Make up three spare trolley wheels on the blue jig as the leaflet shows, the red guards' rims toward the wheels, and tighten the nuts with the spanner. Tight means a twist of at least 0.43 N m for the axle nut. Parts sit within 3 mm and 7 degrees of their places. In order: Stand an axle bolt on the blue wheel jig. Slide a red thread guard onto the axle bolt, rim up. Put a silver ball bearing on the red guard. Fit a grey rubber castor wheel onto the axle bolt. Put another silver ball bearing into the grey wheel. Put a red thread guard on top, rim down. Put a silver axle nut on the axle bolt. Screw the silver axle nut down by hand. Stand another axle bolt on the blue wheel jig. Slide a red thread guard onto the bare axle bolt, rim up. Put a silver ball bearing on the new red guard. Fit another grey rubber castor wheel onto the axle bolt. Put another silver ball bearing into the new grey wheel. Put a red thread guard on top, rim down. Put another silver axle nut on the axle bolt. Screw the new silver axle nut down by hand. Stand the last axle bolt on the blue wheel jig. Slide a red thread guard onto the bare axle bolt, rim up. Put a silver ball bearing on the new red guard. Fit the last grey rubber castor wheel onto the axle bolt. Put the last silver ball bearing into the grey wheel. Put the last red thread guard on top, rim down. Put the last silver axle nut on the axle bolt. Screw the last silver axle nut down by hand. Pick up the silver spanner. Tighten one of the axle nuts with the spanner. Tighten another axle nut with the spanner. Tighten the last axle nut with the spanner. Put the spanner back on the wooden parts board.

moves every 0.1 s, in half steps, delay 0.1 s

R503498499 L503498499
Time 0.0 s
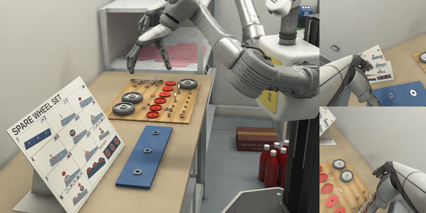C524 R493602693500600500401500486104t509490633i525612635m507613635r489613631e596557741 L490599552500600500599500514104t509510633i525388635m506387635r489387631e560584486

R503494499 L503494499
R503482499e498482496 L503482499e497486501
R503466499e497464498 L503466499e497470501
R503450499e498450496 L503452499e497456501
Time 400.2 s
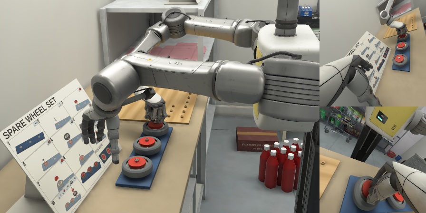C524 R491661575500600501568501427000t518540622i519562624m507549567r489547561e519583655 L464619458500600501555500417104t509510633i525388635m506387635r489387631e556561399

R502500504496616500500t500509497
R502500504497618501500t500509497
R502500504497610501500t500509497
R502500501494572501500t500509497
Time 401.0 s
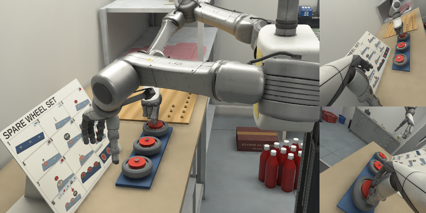C524 R491661575500600499483499402001t518539623i519562624m507549567r489547561e530572667 L464620458500600500555500417104t509510633i525388635m506387635r489387631e556561399

Rt500510496 Lt502489503i501492497m500496500r500499500
Rt500510496 Lt507457505i502478489m500482497r499491498
Rt500510496 Lt513422493i503466478m499467490r497476490
Rt500510496 Lt517409472i503469476m498459480r495472485
Rt500510496 Lt514432466i502480482r494472480
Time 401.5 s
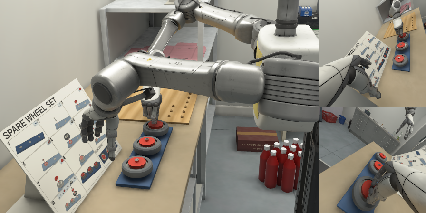C524 R491661575500600499483499402001t518539623i519562624m507549567r489547561e530572667 L464620457500600500555500417074t518450635i527360620m506359629r487368625e556561399

Rt500510496 Lt508465476i501492491m499487490r496484488
Rt500510496 Lt503488489i500496496m500493493r498492494
Rt500510496 Lt501497496i497506506m500503503
Rt500510496 Lt499510499i490538525m499542521r501526516
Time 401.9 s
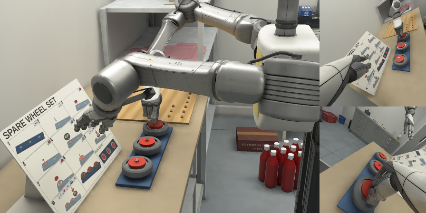C524 R491661575500600499483499402001t518539623i519562624m507549567r489547561e530572667 L464620457500600500555500417040t530399605i528349609m505337613r482347609e556561399

Rt500510496 Lt496529495i490574529m500595509r504576517
Rt500510496i501493497 Lt493549485i495584514m502599466r507601479
Rt500510496 Lt495540483m503562449r506572448
Rt500510496 Lt498520483r504529453
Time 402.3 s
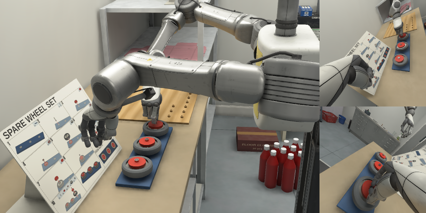C524 R491661575500600499483499402001t518539623i519562624m507549567r489547561e530572667 L464620457500600500555500417000t523441600i517428639m505445605r487445609e556561399

Rt500510496 Lt500503490i500508498
Rt500510496 Lt500501496i500502499m500501494r500501493
Rt500508497i501495498 Lr500499495
R502502501502502501500t500503499i500498499
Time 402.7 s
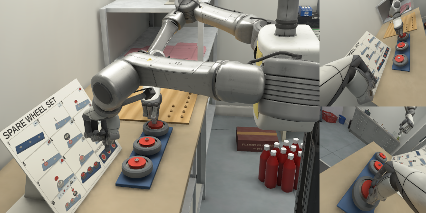C524 R491661575500600499483499402001t518539623i519562624m507549567r489547561e530572667 L464620457500600500555500417000t523452587i519449634m507453582r489457574e556561399

Rt500499500i500501500
R503500502500502500500 Li500498501
Rt500499500i500501500
R502496501t500498500i500502500
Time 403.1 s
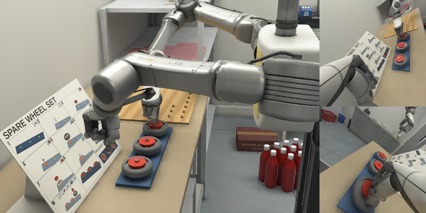C524 R492661575500600500481500402002t518538623i519563623m507549567r489547561e530571667 L464620457500600500555500417000t522452587i519450634m507453581r489456571e556561399

R502492501t499496500i499504500
R502480501m500500501r500499501
R502468501500498500500m500499506r500498505
R502468501m500498508r500499506
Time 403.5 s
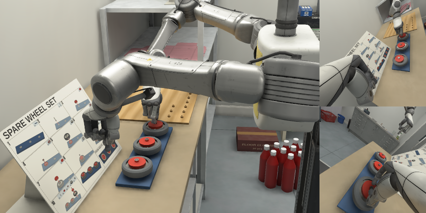C524 R491659575500600499481499402007t517534623i518567624m507549568r489546561e531569667 L464620458500600500555500417000t523452587i519449634m507453581r489456571e556561399

R502476501m500498508r500499506
Ri500499500m500500502r500499505
Rm500500502r500499504
Rm500500502
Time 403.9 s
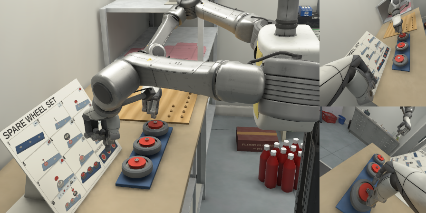C524 R491655575500600500482500402007t517534623i518567624m507547576r489544569e532567667 L464620457500600500555500417000t523452587i519449634m507453581r489456571e556561399

Rm500499503
Rm500500502r500500501
Rt499497503i500506505m499500506
Rt497485510i499519511m499502521
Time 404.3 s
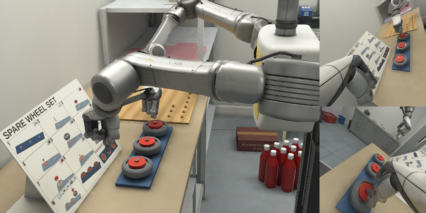C524 R491655575500600500482500402008t517533624i518569625m507546580r489544571e532567667 L464620458500600500555500417000t523452587i519449634m507453581r489456571e556561399

Rt494469512i501533512m498523545
Rt494464506i504533505m498558548
Rt496472500i506522499m500555530
Ri506511498m502540508
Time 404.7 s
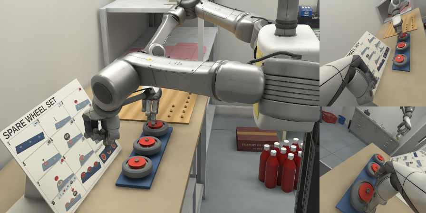C524 R491655575500600500482500402090t509495634i522608636m505596635r489544571e532567667 L464620457500600500555500417000t523452587i519449634m507453581r489456571e556561399

Rm502517500
hold
R503496502500496500500t500502500i501500500m501498499
R501482506500474500500t501506501i501496500m500493500
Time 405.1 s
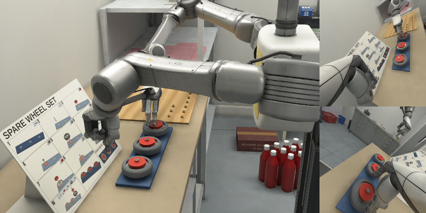C524 R492655575500600500483500401104t509491633i525611635m507611635r489544571e532568668 L464620457500600500555500417000t523452587i519449634m507453581r489456571e556561399

R500468514499450502500t501508500i500493500m500490500
R496462545497436501500t502509500i500492499m500490500
R492464577498432499500t502510500m500489500
R491476602499430497500t502510500i500495499m500489500
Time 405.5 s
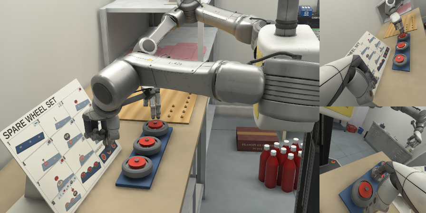C524 R490648583500600499523499403080t511503634i525600635m507598635r489544571e533574671 L464620457500600500555500417000t523452587i519449634m507453581r489456571e556561399

R490488611499432497500t502510500i500493500m500489500
R489496613499432497500t502510500i500490500m500490500
R488498615502432497500t502511500i500489500m500490500
R490500616502432497500t502510500i500489500m500490500
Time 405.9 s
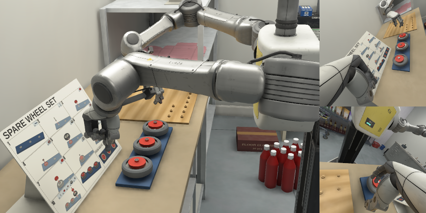C524 R488647606502600497566497425054t513516634i525589635m507584635r489544571e534578672 L464619458500600500555500417000t523452587i519449634m507453581r489456571e556561399

R490500616502432497500t501509500i500490500m500489500e484496483
R490500616504432498500t501509500i500490500m500495500
R488498615504432498500t501508500i500490500m500495500
R491498614504430498500t500501500i500499500
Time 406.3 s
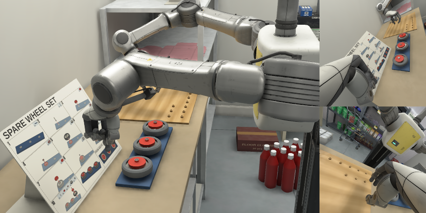C524 R486647629504600498593496463031t515527634i525576635m507574635r489544571e532577671 L464619458500600500555500417000t523452587i519449634m507453581r489456571e556561399

R491500614504430498500t500505499i500498500m500494499r500500497e487480483
R490500616506432499500t500500501i500497500m500499500r500499500e488460478
R488498615506432499500t499500500i500499500m500499500r500500501e494454480
R491496614506432499500t500504499i500497499m500498499r500501500e502462489
